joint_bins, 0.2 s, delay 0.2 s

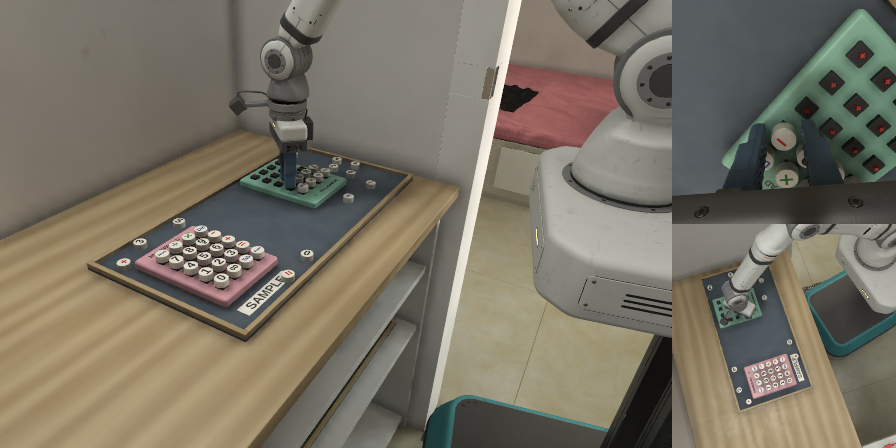R joints 9 49 100 2 32 137, 600 -73 49, -1 0 -100, 55 -84 -1, 27. Torso joints 540. Base. Camera 278 765 482, 22 -83 -51, -96 -28 4

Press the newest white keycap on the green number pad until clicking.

129 124 130 128 130 128 79 128 128 128 128
